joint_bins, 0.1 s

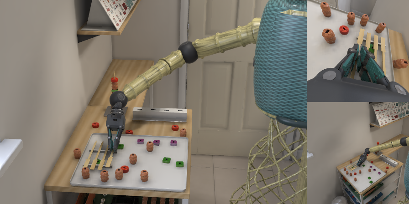R joints 66 15 88 71 115 43 -64, 781 228 56, -10 75 -65, 99 14 0, 8. Torso joints 819. Base. Camera 213 1756 1049, 22 -88 -43, -97 -24 0

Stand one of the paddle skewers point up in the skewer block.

139 134 120 141 120 129 144 0 128 128 128 128
